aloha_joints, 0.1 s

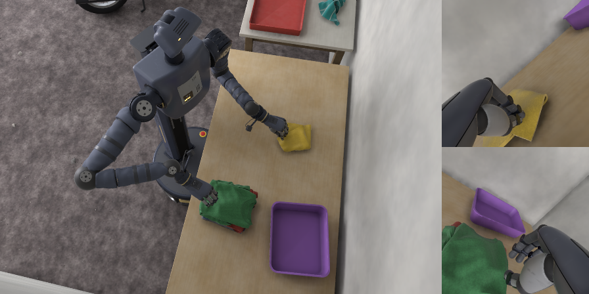R joints 49 82 -70 138 21 -47 68, 458 -252 972, 30 7 -95, 93 22 31, 20, tips 15 29 124, 21 65 126, 4 65 125, -13 64 121, -27 66 109. L joints -16 15 -12 120 -30 -50 46, 473 252 818, 43 13 -90, -86 -25 -45, 0, tips 14 -46 123, 22 -50 126, 4 -46 125, -13 -47 122, -28 -49 109. Torso joints 720. Base. Camera 837 -553 2382, -32 32 -89, 74 67 -2
[-0.278, 0.262, -0.209, 2.093, -0.531, -0.875, 0.806, 0.00, 0.014, -0.046, 0.123, 0.022, -0.050, 0.126, 0.004, -0.046, 0.125, -0.013, -0.047, 0.122, -0.028, -0.049, 0.109, 0.855, 1.424, -1.219, 2.411, 0.361, -0.829, 1.181, 0.21, 0.015, 0.029, 0.124, 0.021, 0.065, 0.126, 0.004, 0.065, 0.125, -0.013, 0.064, 0.121, -0.027, 0.066, 0.109, 0.720, 0.000, 0.000, 0.000]

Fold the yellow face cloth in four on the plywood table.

[-0.270, 0.296, -0.200, 2.124, -0.468, -0.895, 0.782, 0.00, 0.019, -0.078, 0.106, 0.019, -0.029, 0.116, 0.005, -0.037, 0.120, -0.013, -0.047, 0.122, -0.028, -0.049, 0.109, 0.855, 1.424, -1.219, 2.411, 0.361, -0.829, 1.181, 0.21, 0.015, 0.029, 0.124, 0.021, 0.064, 0.126, 0.004, 0.065, 0.125, -0.013, 0.064, 0.122, -0.027, 0.067, 0.109, 0.720, 0.000, 0.000, 0.000]
